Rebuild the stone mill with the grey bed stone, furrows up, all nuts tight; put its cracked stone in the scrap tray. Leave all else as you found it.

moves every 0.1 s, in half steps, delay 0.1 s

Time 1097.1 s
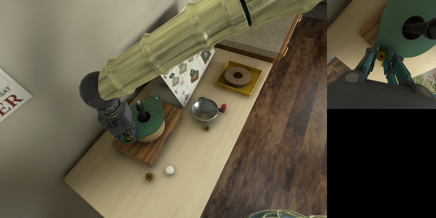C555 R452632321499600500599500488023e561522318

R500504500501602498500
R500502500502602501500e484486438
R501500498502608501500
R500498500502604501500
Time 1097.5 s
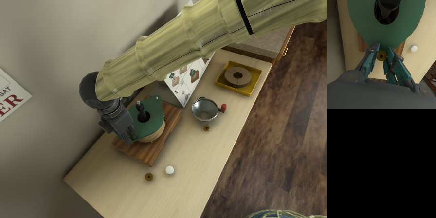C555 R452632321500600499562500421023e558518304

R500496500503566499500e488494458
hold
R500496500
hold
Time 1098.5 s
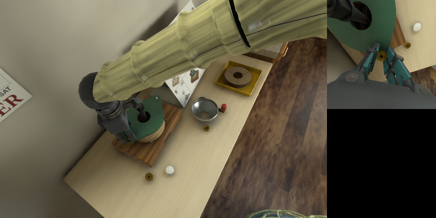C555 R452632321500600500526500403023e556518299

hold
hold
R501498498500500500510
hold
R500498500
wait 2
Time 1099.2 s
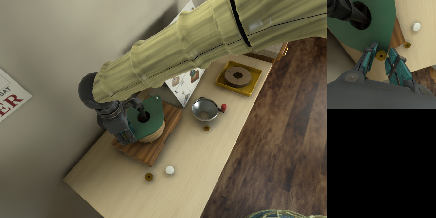C555 R452631321500600500526500403033e556518299

R500500500500470500500
R501498498500422500500
R502500501500394500500e518510569
R501500503498386499500
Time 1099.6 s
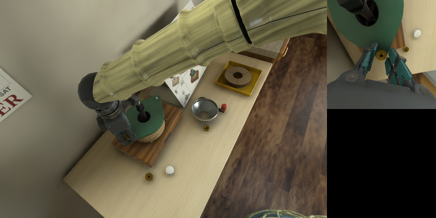C555 R452631321500600500560500420033e558519307

R499500502498386499500
R499500497498386499500e514524566
R499500497500386500500
R500500500500386500500e513530565
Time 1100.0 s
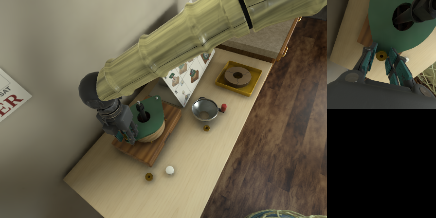C555 R452631321500600500600500495033e562524321

R500500500498386499500
R502502501499384497500
R500500500500386500500e509534551
R499500497500386500500
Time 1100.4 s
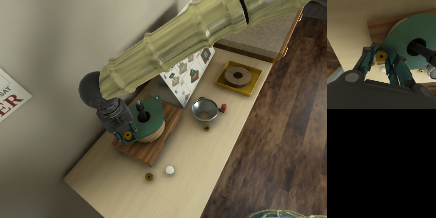C555 R452632321500600500568500573033e564531334

R500500500498388499500e506538546
R500502500499390497500
R501502498500390500500e506538540
R501500498500390500500
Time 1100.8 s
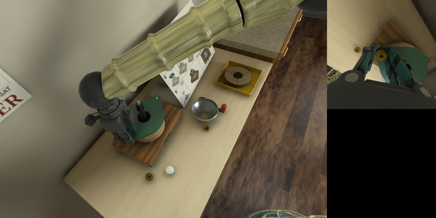C555 R452632321500600500490500599033e565539343

R502500501500390500500e503536535
R500500500500392500500
R501502498500392500500e501536528
R501500498501394498500
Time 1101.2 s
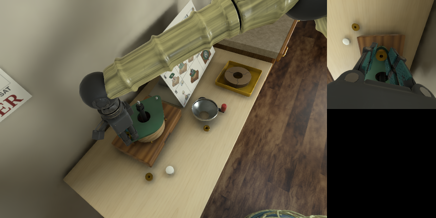C555 R452632321500600500420499560033e566546350

R500500500499396497500e500534521
R500500500498396499500
R500500500500396500500e501532521
R500500500500396500500
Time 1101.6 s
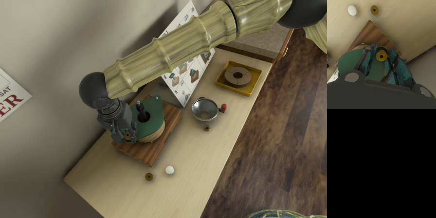C555 R452632322500600500401500484033e566553354

R499500497500398500486e499528515
R500500500500428500500
R500500500500470500500
R500500500500494500500
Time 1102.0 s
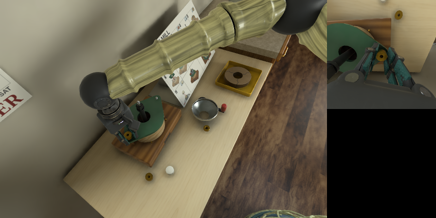C555 R453632322500600500429500430025e566557356

hold
R500500500500532500493
R500500500500574500500e499482489
R500500500500598500500
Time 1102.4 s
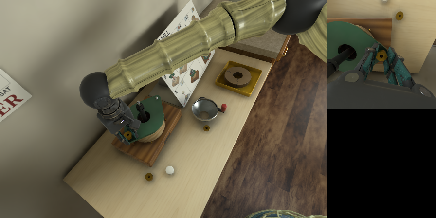C555 R452632322500600500418500442025e566555355

R500500500500604500500e499474485
R500500500502606501500
R500500500502606501500e498470480
R500500500502604501500
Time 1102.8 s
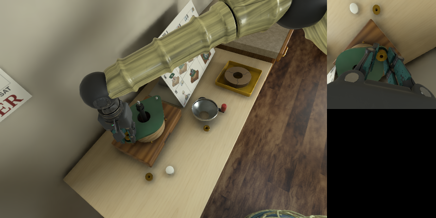C555 R452632321500600500402500518025e566549352

R500500500500606500504e497468476
R500500500500608500500
R500500500502610501500e497464470
R500500500502610501500
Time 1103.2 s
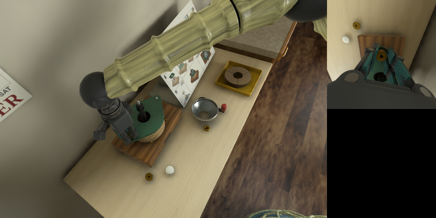C555 R452632321500600499445500583025e565542346

R500500500502608501500e494466467
R501500498502608501500
R500500500500612500500e493464458
R501500498502614501500e491466455
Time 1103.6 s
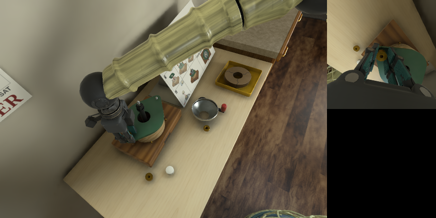C555 R452632321500600499525501597025e564534338

R501500498503614499500
R500500500500614500500
R501500498502614501500e488466446
R500500500503614499500
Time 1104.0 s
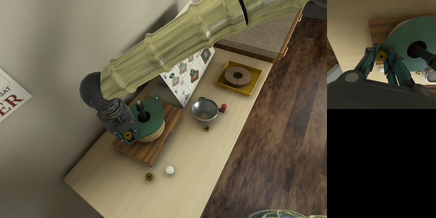C555 R452632321500600499590501544025e563526327

R500500500500616500500
R501500498502616501500e485474436
R501500498503614499500
R500500500502614501500
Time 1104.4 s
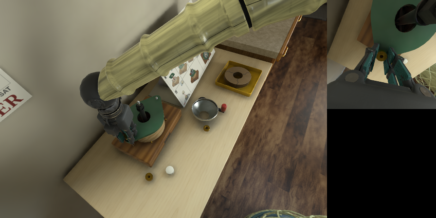C555 R452632321500600500591500459025e560521313

R500500500502614501500e483484429
R500500500503612499510
R500498500503576499509
R498498499502530501500
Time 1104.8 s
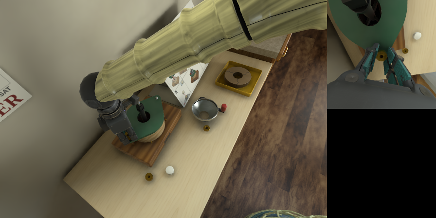C555 R452632321500600500532500405034e556518299

hold
R502500501500496500500
R501500498500460500500e508502532
R501500498500414500500
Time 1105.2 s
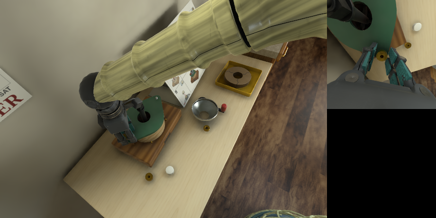C555 R452632321500600500530500405034e557518301

R501500503498390499500
R501502503498384499500e516520573
R499500497500384500500
R501500498500386500500e514526568
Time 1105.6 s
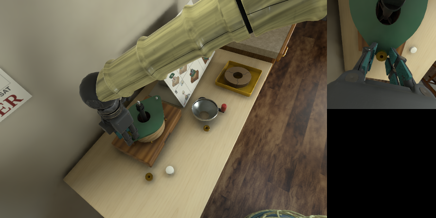C555 R452632321500600500590500457034e560522316

R500498500500386500500
R500500500499386497500e511532563
R500500500499386497500
R500502500498386499500e509534556
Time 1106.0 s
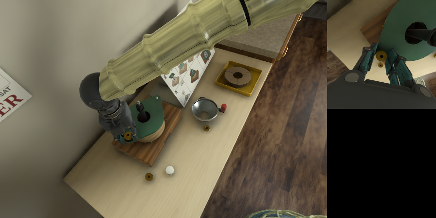C555 R452632321500600500591500541034e563528329

R501500498500386500500
R500500500500386500500e509538549
R501500498500388500500
R500500500498390499500
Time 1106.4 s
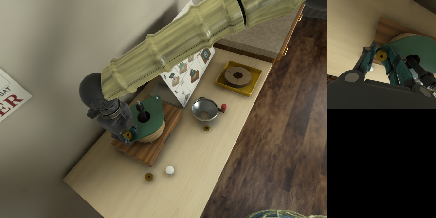C555 R452632321500600500527500596034e565536340

R500500500499390497500e505538537
R501500498500390500500
R500500500500392500500e504536533
R500500500500392500500
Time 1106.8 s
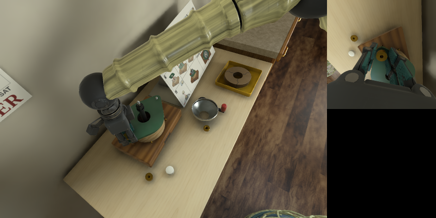C555 R452632321500600500447500585034e566544348

R500500500500392500500e502534526
R501500498501394498500
R501500498501396498500e500534521
R500500500498396499500
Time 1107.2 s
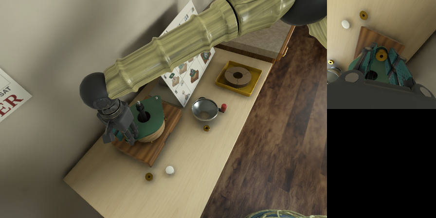C555 R452632321500600500402500520034e566551353

R499502502498396499500
R500500500500396500500e499530516
R501500498500400500486
R500500500500434500500
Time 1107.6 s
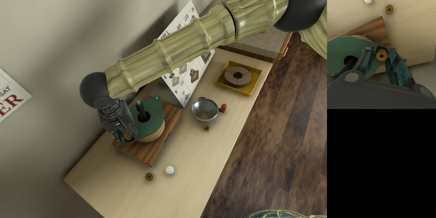C555 R453632322500600500417500444034e566557356

R500500500
hold
hold
R500500500500500500494
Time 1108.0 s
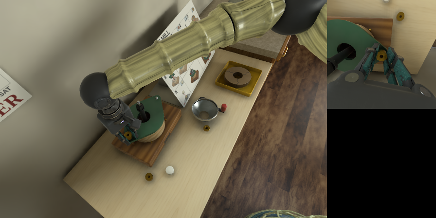C555 R452632322500600500429500429024e566557357

hold
hold
R500500500500544500500e499494496
R500500500500588500500
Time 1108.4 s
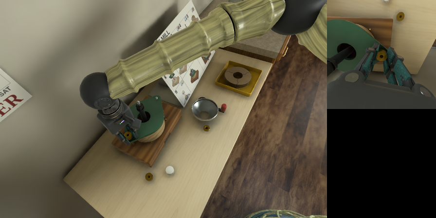C555 R452632322500600500421500439023e566557356

R500500500500604500500e499474485
R500500500502604501500
R500500500502604501500e497472482
R500500500500604500500
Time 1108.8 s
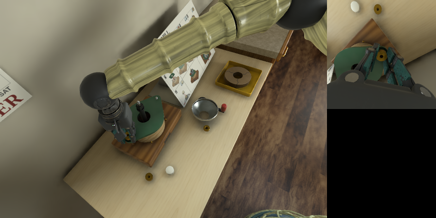C555 R452632321500600500401500513023e566551353

R500500500500606500500e499468479
R501500498502608501500
R501500498502608501500e497466472
R499500497502608501500
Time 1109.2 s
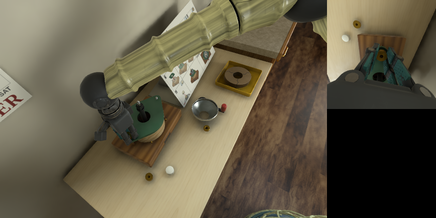C555 R452632321500600500441500581023e566544348

R500500500502610501500e495466469
R500500500502610501500
R500500500502610501500e493464462
R498500499502608501500
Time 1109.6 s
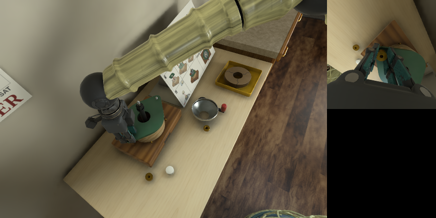C555 R452632321500600500521500598023e565536340

R498500499502608501500e491466457
R498500499502612501500
R500500500502614501500
R500500500502614501500e489466444
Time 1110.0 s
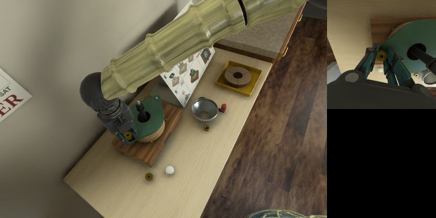C555 R452632321500600499587501549023e563528330

R500500500502616501500
R500500500502616501500e486472439
R500500500503614499500
R500500500503614499500e484476434
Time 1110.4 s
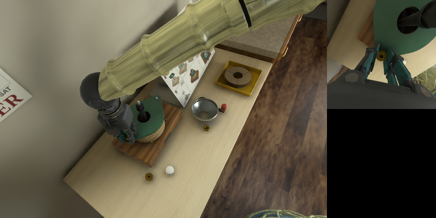C555 R452632321500600499594500465023e561522317

R500500500503614499500
R500500500502614501500e483484429
R500500500502606501510
R500500500503566499500
